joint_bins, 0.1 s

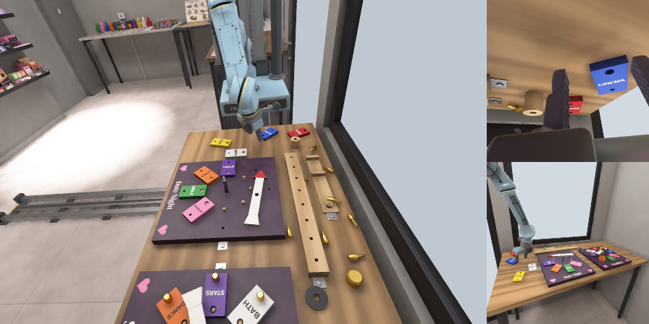R joints 8 42 12 119 2 33 42, 476 54 27, -14 22 -97, -84 -53 0, 54. Torso joints 511. Base. Camera 1169 35 471, -78 -6 -62, 1 99 -10

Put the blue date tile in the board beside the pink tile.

121 127 129 137 130 118 131 191 128 128 128 128
